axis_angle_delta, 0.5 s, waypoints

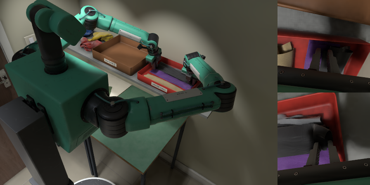R 745 -261 1181, 35 1 -94, 0 -100 0, 21. L 731 -2 1193, 27 0 -96, 96 1 27, 16. Base. Camera -263 -590 1960, 61 44 -66, 60 -80 3

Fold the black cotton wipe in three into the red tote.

right position: -6.6 4.4 14.3; rotation: 0.00 1.00 0.00 11.7
left position: -6.1 1.1 13.7; rotation: -1.00 -0.02 0.00 29.7
base: 0.0 0.0 0.0
